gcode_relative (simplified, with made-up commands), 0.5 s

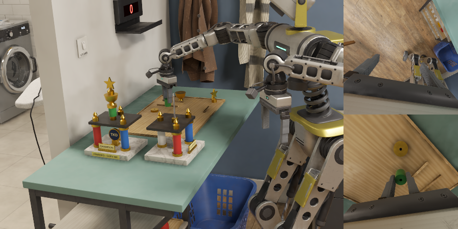R 392 -594 54, 0 -1 -100, 27 -96 1, 29. L 308 350 229, 0 0 -100, 0 -100 0, 110. Base. Camera 937 1616 793, -23 -91 -34, -96 26 -5

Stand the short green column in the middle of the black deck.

T1 G91 G1 X14.2 Y71.5 Z78.3 A0.3 B0.0 C0.0 S18.6
